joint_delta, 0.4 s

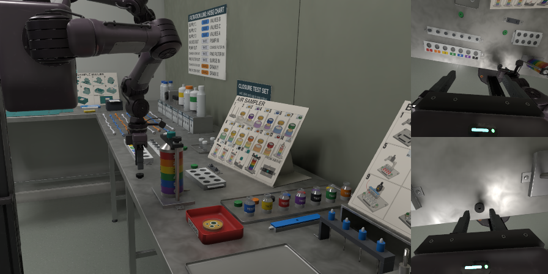R joints 94 -13 -121 89 -58 4 19, 350 104 53, 0 0 -100, -12 -99 1, 45. L joints -22 138 34 113 -72 41 144, 435 271 366, 0 0 -100, 0 -100 0, 110. Torso joints 838. Base. Camera 22 -1150 454, 42 88 -23, 90 -43 1

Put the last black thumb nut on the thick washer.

R460503499474493474476500 L498499499500501498500500 T501 B500500500
